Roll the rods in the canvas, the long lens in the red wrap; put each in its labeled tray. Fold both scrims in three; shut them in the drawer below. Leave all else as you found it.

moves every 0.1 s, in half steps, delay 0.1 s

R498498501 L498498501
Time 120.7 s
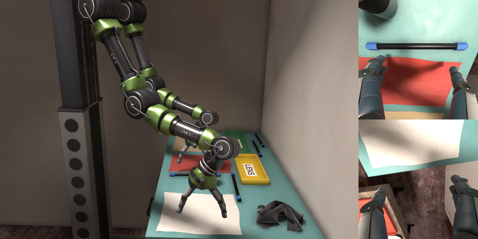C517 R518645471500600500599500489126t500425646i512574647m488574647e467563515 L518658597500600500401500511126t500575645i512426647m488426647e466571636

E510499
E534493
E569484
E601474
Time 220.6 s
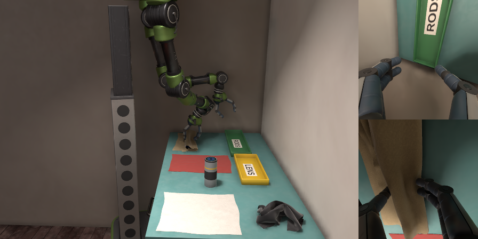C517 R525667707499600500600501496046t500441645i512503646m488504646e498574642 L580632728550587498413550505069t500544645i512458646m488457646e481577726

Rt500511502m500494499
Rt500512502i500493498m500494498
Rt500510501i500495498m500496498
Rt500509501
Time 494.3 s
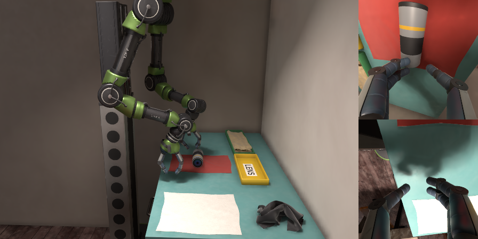C517 R491658577505600492600495494033t500474646i512525646m488524647e430566562 L515653640520597510402520506033t500525645i512475646m488475646e463574694

R507502595510500500500 L440518555488502511500t500501500
R507504596 L437530550491502514500
R510510600509500502500 L435538544491500518500
R510514598 L442542538493500518500
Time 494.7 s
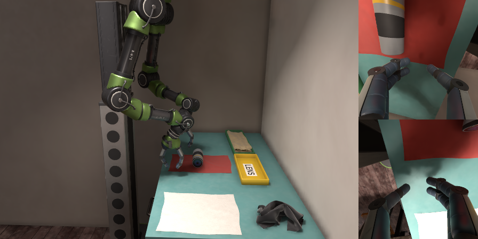C517 R492659593505600496600495494033t500474646i512525646m488524647e439568554 L505657649513599504401513506034t500526645i512475646m488475646e454571700

R511518584507500503500 L457542527493500516500
R509520564507500503500 L471540518495502513500
R506524540505500503500 L483536507496502511500
R504528520503502504500 L492530502498500509500
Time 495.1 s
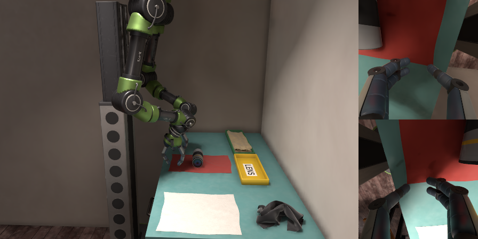C517 R494662605504600499600496494033t500474646i512525646m488524647e448571555 L498664653505600500400505506034t500526645i512475646m488475646e452571700

R502526508 L496524499499500506500
R500520502503500504500 L498516500501500504500
R500512502 L498510500
hold
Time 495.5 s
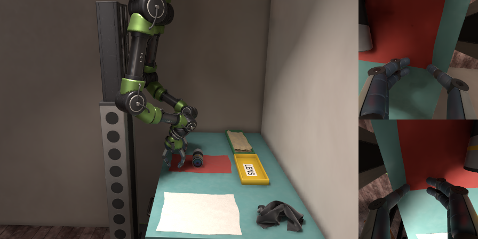C517 R494666606502600500600498494033t500474646i512525646m488524647e450572557 L498667653502600500400502506034t500526645i512475646m488475646e454571698

R498502500500500500500
hold
hold
R500498500
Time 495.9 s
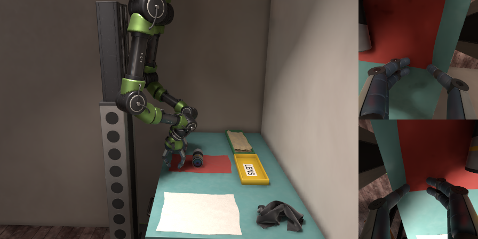C517 R494666606502600500600498494033t500474646i512525646m488524647e451572557 L498667653502600500400502506034t500526645i512475646m488475646e454571698

R500500500
L500500498
R500504498 L499502496
R499508496 L497504495
R499510494 L497506495
R498510492 L497506495
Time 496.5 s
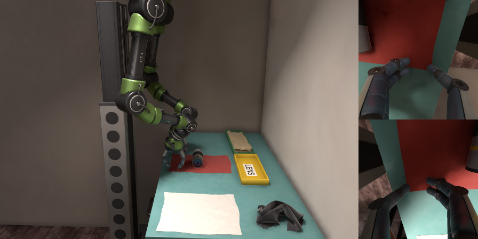C517 R494667606502600500600498494033t500474646i512525646m488524647e451572557 L498668652502600500400502506034t500526645i512475646m488475646e455571698

R497510495 L499506494
R497508495 L497504495
L497504496
hold
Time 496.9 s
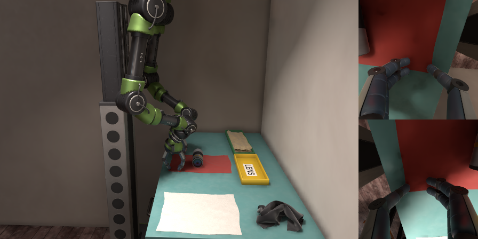C517 R494669605502600500600498494033t500474646i512525646m488524647e450572557 L497669651502600500400502506034t500526645i512475646m488475646e455572698

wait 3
R500502500t500499500
L500502500
R500504500
L500504500
Rt500499500
hold
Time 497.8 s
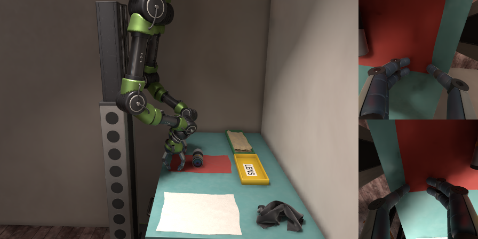C517 R494669605501600500600499494033t500474645i512525646m488524647e451572557 L497669651502600500400501506033t500526645i512475646m488475646e456572698

hold
R500504500t500504500i500495500m500495500 Lt500496500i500504500m500504500
R502504500 L502502500
R504504499m500495500 L504502499i500504500m500504500
Rt500504500i500495500m500495500 L506502499t500497500i500504500m500504500
R506504499t500504500i500495500m500495500 L508504498t500497500i500504500m500504500
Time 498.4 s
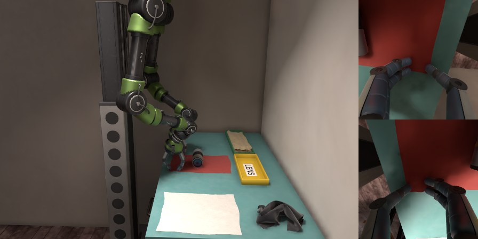C517 R494669605501600500600499494026t500477645i512520646m488520647e451572558 L497669651501600500400501506026t500522645i512479646m488479646e456572697

Rm500495500 Li500504500m500504500
R506502499t500504501i500495500m500495500 L506502499t500497501i500504500m500504500
R504504499i500495500m500495500 L506502501t500497501i500504500m500504500
R506504499t500504500i500495500m500495500 L508504500i500504500m500504500
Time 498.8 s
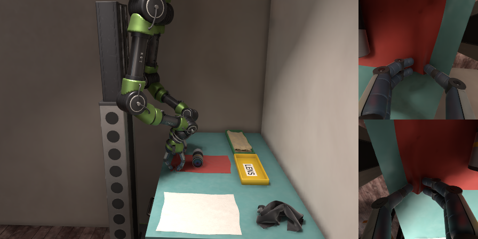C517 R495669605501600500600499494016t500482645i512515647m488515647e451572558 L498669651501600500400501506019t500519645i512484646m488483646e456572697

R506504499t500505500i500495500m500495500 L508504500t500496500i500504500m500504500
R506504499t500505500i500495500m500495500 L508504498t500496500i500504500m500504500
R506504499t500504500i500495500m500495500 L508504498t500496500i500504500m500504500
Rt500504500i500495500m500495500 Lt500496500i500504500m500504500
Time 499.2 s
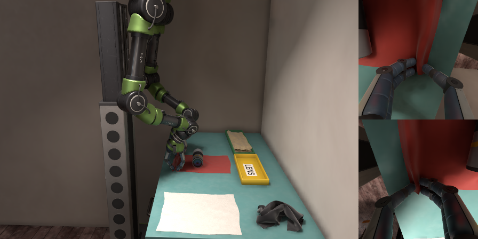C517 R496669605501600500600499494006t500487645i512509647m488510647e452573559 L499669651501600500400501506010t500515645i512488646m488487646e457572696

Rt500504500i500495500m500495500 Li500504500m500504500
Rt500504501i500495500m500495500 Lt500497500i500504500m500504500
R500504498t500504501i500494500m500495500 L500502502t500497501i500505500m500504500
Rt500501500m500494500 Lt500497501i500505500m500505500
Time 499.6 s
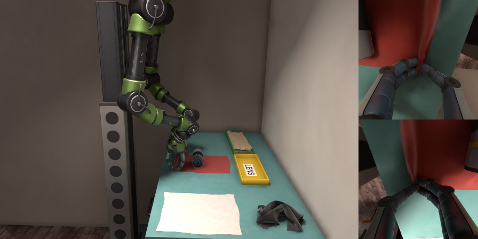C517 R496669605502600500600498494000t500490646i512505647m488506647e452573559 L500669651502600500400502506003t500512645i512492647m488492646e457572696

Rt500506498i500494498m500495498 L500504502t500496500i500505500m500505500
Rt500515493i500487494m500487494 Lt500495500i500505500m500505500
Rt500523487i500482490m500482490 Lt500495500i500505500m500506500
Rt500525486i500480489m500480490 Lt500495498i500505498m500505498
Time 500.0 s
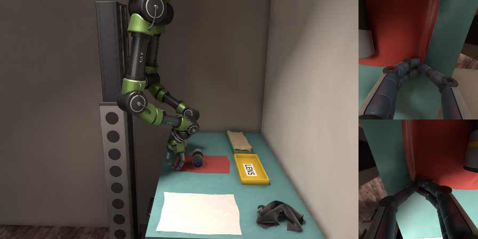C517 R496669605502600500600498494000t500491646i512503648m488504647e452573559 L500669651502600500400502506000t500509646i512496647m488495647e457572696

Rm500481490 Lt500485493i500513494m500513494
Lt500477487i500519490m500519490
Lt500476486i500520489m500520489
hold
hold
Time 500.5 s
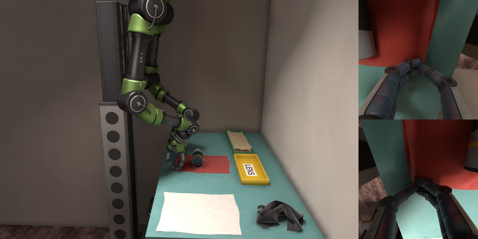C517 R496669605502600500600498494000t500492645i512503647m488503647e452573559 L500669651502600500400502506000t500507645i512498647m488497647e457572696

R500500498498500498500 L498500502
R502494498 L498494502
R504486499 L500486502500498498500
R504476499499500496500 L502476502m500518490
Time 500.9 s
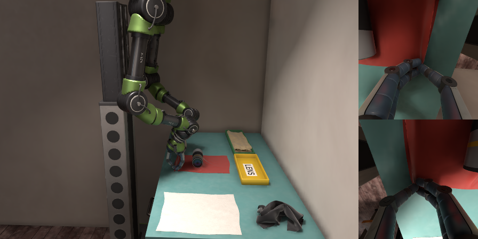C517 R497668605502600499600498494000t500492645i512503647m488503647e451573559 L500668651502600500400502506000t500507645i512498647m488498646e456572696

R506470499 L504470501499500496500
R506468499499500494500 L506468501501500496500
R510470498499500494500 L510470500501500494500
R512470500498500492500 L512470500500500492500
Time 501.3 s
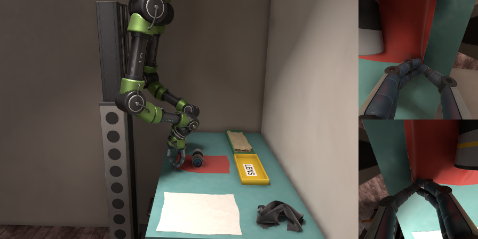C517 R498663605505600499600495494000t500492645i512503647m488503647e449572557 L502663651505600500400505506000t500507645i512498647m488498646e454571698

R516472499498500492500 L516472499498500492500
R518474498500500492500 L516474501498500492500
R516478499501500494500 L516478499499500494500
R512484498 L512484500501500494500
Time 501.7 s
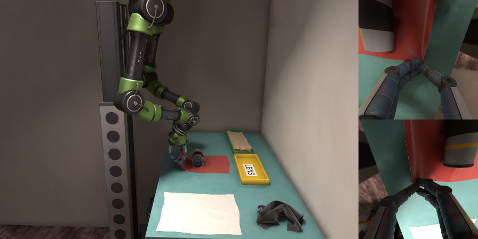C517 R501659604509600499599491494000t500492645i512503647m488503647e448571556 L504659651509600499401509506000t500507645i512498647m488498646e453571699

R506490499499500496500
R502496500
hold
hold
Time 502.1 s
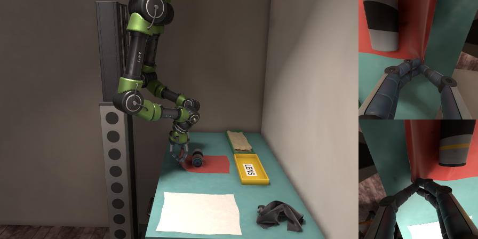C517 R502657604511599499599489494000t500492645i512503647m488503647e448571556 L505658650511599499401511506000t500507645i512498647m488498646e453571699

R502496500 L502494500
R506490501499500496500 L506490499499500496500
R515482501500500492500 L514480499498500492500
R518476500500500490500 L518476498500500490500
R524474499500500488500 L522472498500500488500
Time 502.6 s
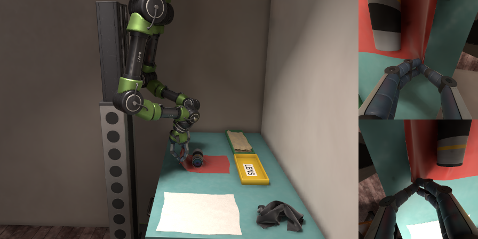C517 R503656604513599499599486494000t500492645i512503647m488503646e447571555 L507656650513599499401513506000t500507645i512498647m488498646e452571699

R527472501500500488500 L526472497500502488500
R529474500499500486500 L528474498499502486500
R531476500499500486500 L530476498499500486500
R532480498500500488500 L532478498500500488500
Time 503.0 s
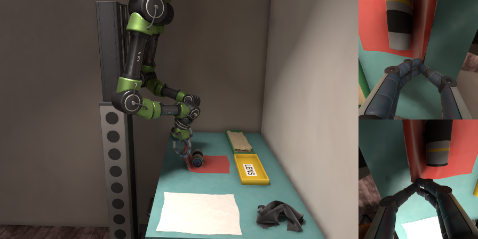C517 R508651604521598498598479494000t500492645i512503647m488503646e446571555 L511651650520598499402520506000t500507645i512498647m488498646e451570700

R534482497500500488500 L534482497500500488500
R536486497500500490500 L536486497500500488500
R536490499500500490500 L538490498500500490500
R538496498 L538496498
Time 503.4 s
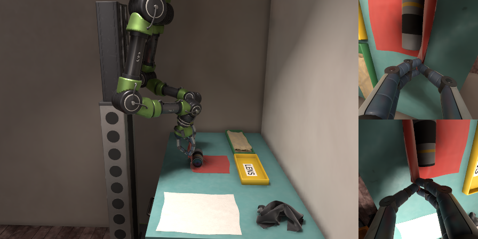C517 R514648604527596498596473494000t500492645i512503647m488503646e447571557 L518648649527596498404527506000t500507645i512498647m488498646e452571699

R540502498 L540500498
R540506498 L540506498500500498500
R540508498 L540506498
R536508497 L536508499
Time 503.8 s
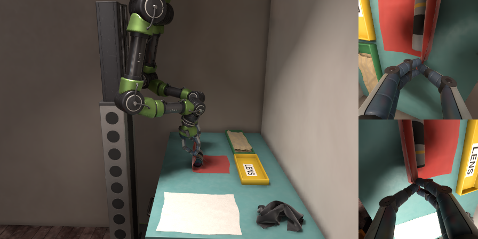C517 R521649604529596499596471494000t500492645i512503647m488503646e450572560 L524648649529596498404529506000t500507645i512498647m488498646e455572695

R532508498498500500500 L534508497500500502500
R528508498498500502500 L528510498
R524508499499500504500 L524508499501500504500
R522508498501500506500 L520508500501500506500
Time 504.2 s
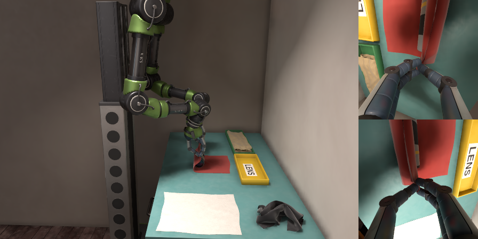C517 R527650603528596498596472494000t500492645i512503647m488503646e454574564 L530650649528596498404528506000t500507645i512498647m488498646e459573691

R520510498501500506500 L520508498501500506500
R520510498501500506500 L518510498501500506500
R516510499499500506500 L518510498501500506500
R516510499499500506500 L516510499499500506500
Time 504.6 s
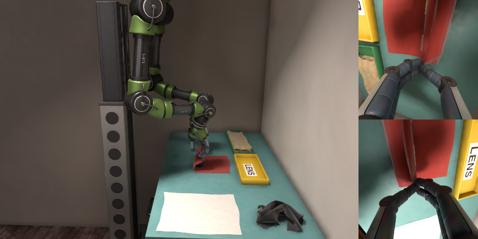C517 R530652603525597499597475494000t500492645i512503647m488503646e458574566 L534652649525597499403525506000t500507645i512498647m488498646e464574688

R514510499499500506500 L514510499500500508500
R514510499500500508500 L514510499500500508500
R512510500502500508500 L512512500502500508500
R510510500502500508500 L512512500501500506500
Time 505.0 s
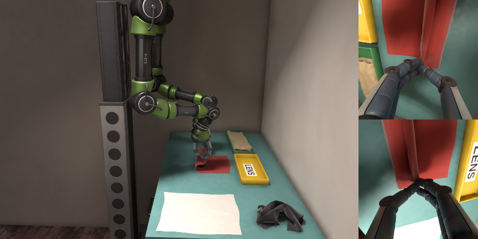C517 R533654603520598498598479494000t500492645i512503647m488503646e463575569 L536654648520598498402520506000t500507645i512498647m488498646e468575685

R510512500501500506500 L508512500501500506500
R508510500499500506500 L508508498501500506500
L504506499
R502502500
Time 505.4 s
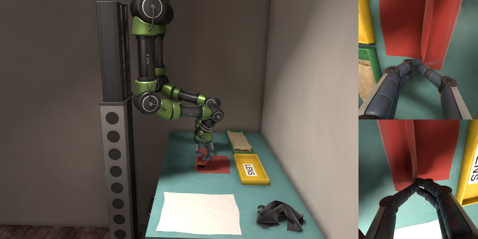C517 R535656603516599499598484494000t500492645i512503647m488503646e466575570 L538656648516599499402516506000t500507645i512498647m488498646e472575683

hold
hold
hold
R498500500
hold
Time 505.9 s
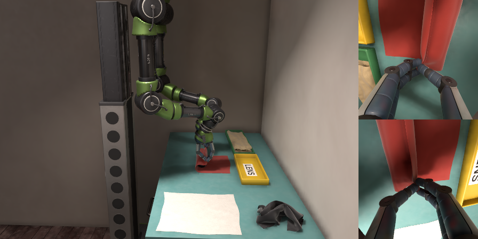C517 R535656603516599499599484494000t500492645i512503647m488503646e467575571 L538656648516599499401516506000t500507645i512498647m488498646e472575683

R496500501
hold
hold
R500498498t500520489i500484491m500486492 L500498500t500481489i500515491m500514492
R504498499t500505495i500500497m500501497 L504498501t500496496i500500497m500499497
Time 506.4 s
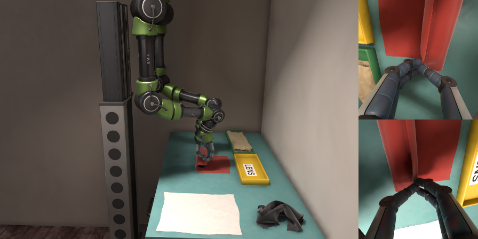C517 R535656603516599499599484494000t500492645i512503647m488503646e466575570 L538656648516599499401516506000t500507645i512498647m488498646e472575683

R508498498t500487500i500519501m500515500 L508498500t500515500i500481500m500481500
R510498498500500498500t500484501i500523500m500521501 L510498500t500520501i500476500m500476500
R510498498t500478502i500522500m500524501 L510498500500500498500t500523502i500477501m500477501
R508496498t500488500i500512499m500514500 L508498500t500512501i500487501m500488501
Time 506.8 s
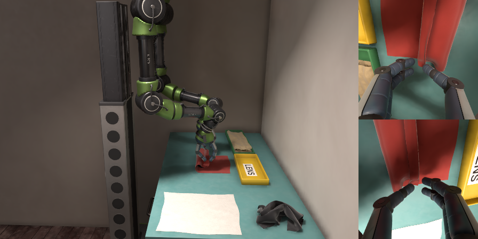C517 R537656602516599499598484494028t500477646i512523647m488521647e467575571 L540656648516599499401516506030t500524645i512477646m488477646e473575683

R508496498502500498500t500494500i500505500m500506500 L506498501t500504500i500495500
R508496498t500499500i500501500 L506498501500500498500i500499500
R510498498 L508498500
R510498500500500498500 L508498500500500498500
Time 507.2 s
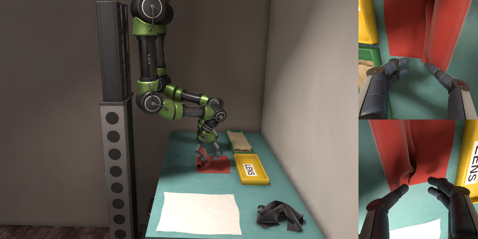C517 R538655602517598499598483494039t500471645i512527647m488527647e468575571 L542655648517599499402517506039t500529645i512473647m488473647e474575682

R510498500 L510498500500500498500
R508496498500500498500 L508498500
R508496498 L508498500500500498500
R508496498500500498500 L508496498
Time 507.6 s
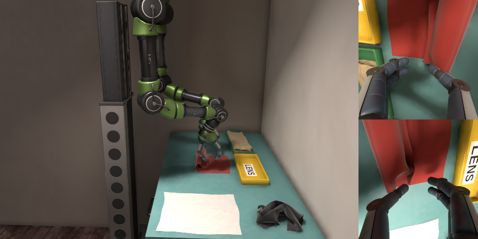C517 R540655602518598499598482494039t500471645i512527647m488527647e469575572 L544655648518598499402518506039t500529645i512473647m488472647e475575682

L506498499500500498500
L502498500
hold
hold
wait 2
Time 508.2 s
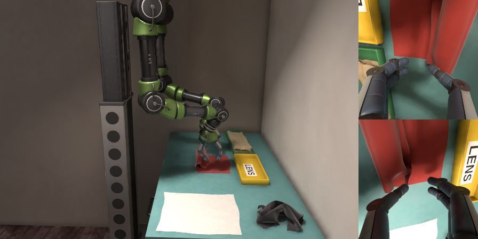C517 R541655602519598499598481494039t500471645i512527647m488527647e470575572 L544655648519598499402519506039t500529645i512473647m488472647e475575682

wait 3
R498490502502500498500t500494500i500506500m500506500 L499494506500500498500
R500480508501500494500t500486500i500514500m500514500 L500490512
R499468516500500490500t500478500i500522500m500522500 L501482524499500496500
R499462527500500488500t500480500i500521500m500521500 L500476533501500494500
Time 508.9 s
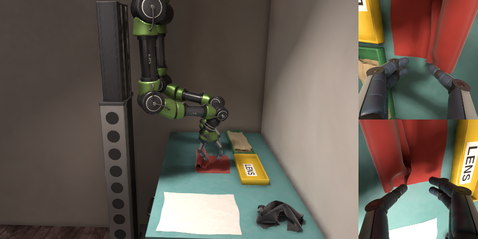C517 R541653603520598499598480494056t500463646i512536647m488535647e468575571 L545654649519598498402519506039t500529645i512473647m488472647e474575682

R497470535500500490500 L500474539500500492500
R495484544 L499478543500498492500
R488494551499500496500 L501484545
R485498558 L499492547
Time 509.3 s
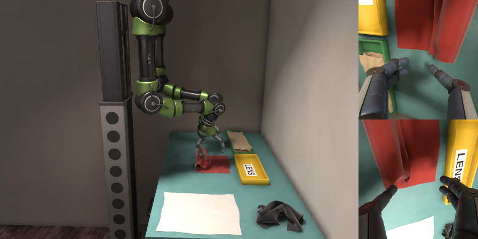C517 R541649609526597499596474494089t500447646i512553647m488553647e468575571 L545650656523597498403523506039t500529645i512473647m488472647e469575684

R480500561 L497496547
R480500561 L493496548
R479500555 L491496549
R481502549 L490496549
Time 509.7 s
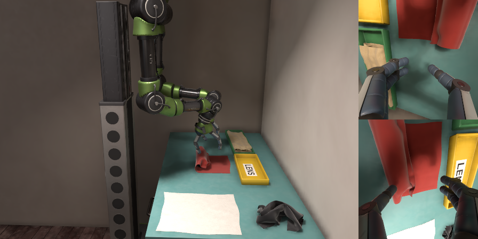C517 R538649619526596498596474494090t500446646i512553647m488553647e470575572 L545650664524597498403524505039t500529645i512473647m488472647e466575684

R481510538 L488498549
R486518531 L488498549
R490522522 L485498548
R496520513 L484500544
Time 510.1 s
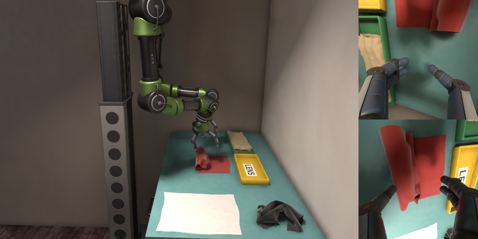C517 R536651625526596498596474494090t500446646i512553647m488553647e471575573 L543649672524597498403524505039t500529645i512473647m488472647e463574683

R499516504 L484502534
R500512500 L486504523
L490504512
hold
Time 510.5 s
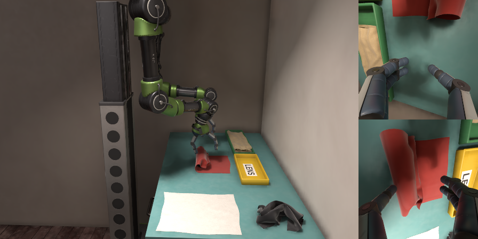C517 R536654627526597498596474494090t500446646i512553647m488553647e472575574 L541650678524597498403524505039t500529645i512473647m488472647e460574683

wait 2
L498498500
R502500500
R504500499
R510498498
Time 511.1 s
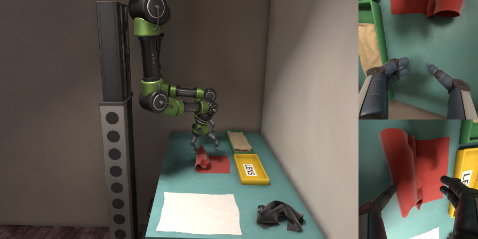C517 R536654627526597498596474494090t500446646i512553647m488553647e473575574 L541650679524597499403524505039t500529645i512473647m488472647e460574683

R516494497
R520492498
R524492497
R524494497
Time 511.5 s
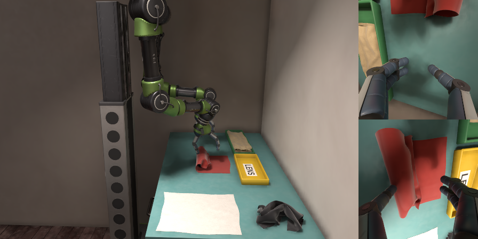C517 R539653626526596499596474494090t500446646i512553647m488553647e474575576 L541650679524597499403524505039t500529645i512473647m488472647e460574683

R524494497
R522494500
R522494500
R522496498
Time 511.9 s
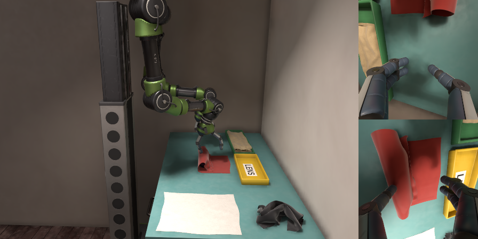C517 R543652626526597499596474494090t500446646i512553647m488553647e477575577 L541650679524597499403524505039t500529645i512473647m488472647e460574683

R522496498500500500500
R522494498
R522496498
R522496498
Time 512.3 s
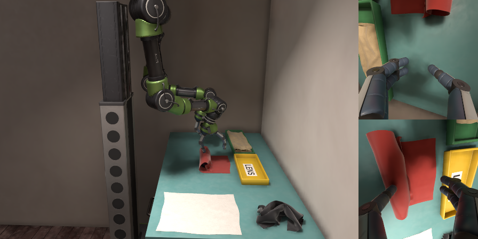C517 R547652626526597499596474494090t500446646i512553647m488553647e480574579 L541650679524597499403524505039t500529645i512473647m488472647e460574683

R524496497
R524496499
R524500497
R522502498
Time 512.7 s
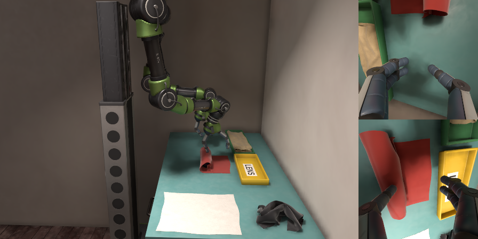C517 R551651625526597499596474494090t500446646i512553647m488553647e483574580 L541650679524597499403524505039t500529645i512473647m488472647e460574683

R524502499
R522504500
R522504498
R522504498
